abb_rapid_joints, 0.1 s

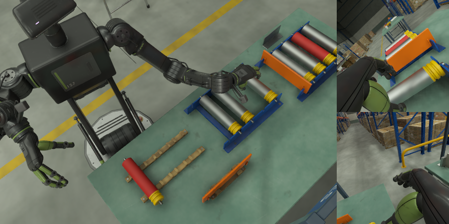R joints 91 51 -48 124 -118 91 -71, 482 -145 423, 42 61 -67, 86 -50 9, 96, tips 15 -12 123, 21 106 124, 4 106 125, -13 107 122, -28 104 102. L joints 26 29 15 93 -38 -102 56, 413 619 118, -5 37 -93, 12 -92 -37, 60, tips 15 -9 124, 24 -84 126, 7 -84 126, -10 -41 66, -22 -39 60. Torso joints 448. Base. Camera 907 37 1240, -44 16 -88, 50 86 -9
T_ROB_R: MoveAbsJ [90.8,50.8,-47.9,123.9,-117.6,90.7,-71.3], vmax, fine, tool0;
T_ROB_R: g_MoveTo 96.0;
T_ROB_R: Set_thumb [14.9,-12.0,123.1];
T_ROB_R: Set_index [21.1,105.6,124.2];
T_ROB_R: Set_middle [3.9,106.3,125.3];
T_ROB_R: Set_ring [-12.5,106.7,121.6];
T_ROB_R: Set_little [-28.2,104.4,102.2];
T_ROB_L: MoveAbsJ [26.2,29.0,15.2,92.6,-38.5,-102.1,55.8], vmax, fine, tool0;
T_ROB_L: g_MoveTo 60.3;
T_ROB_L: Set_thumb [15.4,-9.1,124.2];
T_ROB_L: Set_index [24.0,-84.4,125.6];
T_ROB_L: Set_middle [6.7,-84.4,125.6];
T_ROB_L: Set_ring [-10.1,-40.6,65.6];
T_ROB_L: Set_little [-21.6,-38.7,59.9];
Set_torso [447.7];
Set_base [0.0,0.0,0.0];

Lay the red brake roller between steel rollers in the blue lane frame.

T_ROB_R: MoveAbsJ [90.9,50.8,-47.8,123.8,-117.5,90.7,-71.4], vmax, fine, tool0;
T_ROB_L: MoveAbsJ [24.7,23.3,14.4,103.3,-40.5,-102.8,46.2], vmax, fine, tool0;
T_ROB_L: g_MoveTo 60.1;
T_ROB_L: Set_thumb [15.3,-9.3,124.3];
T_ROB_L: Set_index [24.0,-84.2,125.6];
T_ROB_L: Set_middle [6.7,-84.3,125.6];
T_ROB_L: Set_ring [-10.1,-40.6,65.5];
T_ROB_L: Set_little [-21.4,-38.7,59.8];
Set_torso [446.5];
Set_base [0.0,-0.2,0.0];
